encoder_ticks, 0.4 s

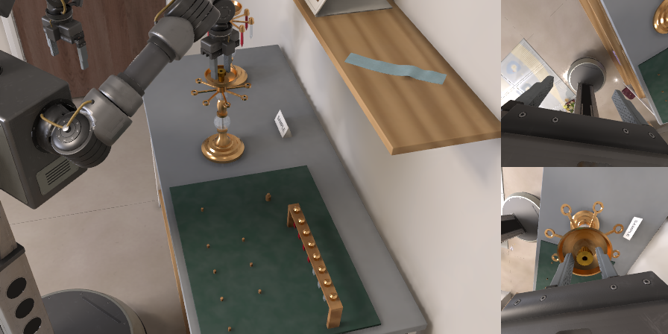R joints 121 12 -133 70 -67 41 -115, 634 -216 305, 0 0 -100, 99 -17 0, 42. L joints 135 20 -102 130 -64 34 -157, 368 120 364, 0 0 -100, 0 -100 0, 110. Torso joints 763. Base. Camera -570 -1138 1312, 61 41 -68, 57 -82 1
3424,2179,536,2841,1289,2509,735,42,3582,2278,887,3526,1315,2439,264,110,763,0,0,2048

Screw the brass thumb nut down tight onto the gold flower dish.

3435,2173,508,2854,1323,2522,293,2,3582,2279,886,3527,1315,2438,264,110,764,0,0,2048
